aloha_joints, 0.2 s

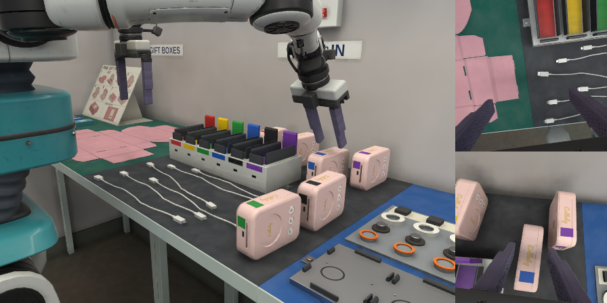R joints 93 38 -106 68 -100 56 -138, 689 -299 126, 45 -4 -89, -9 -100 0, 56. L joints 95 49 -85 107 -85 97 -122, 441 219 208, 0 0 -100, 0 -100 0, 128. Torso joints 387. Base. Camera -113 -740 349, 67 68 -28, 71 -70 0
[1.650, 0.856, -1.491, 1.866, -1.481, 1.688, -2.123, 1.00, 1.623, 0.659, -1.855, 1.193, -1.750, 0.976, -2.415, 0.43, 0.387, 0.000, 0.000, 0.000]

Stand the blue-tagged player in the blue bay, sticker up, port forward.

[1.650, 0.855, -1.491, 1.865, -1.481, 1.688, -2.124, 1.00, 1.621, 0.661, -1.856, 1.197, -1.764, 0.962, -2.407, 0.43, 0.387, 0.000, 0.000, 0.000]
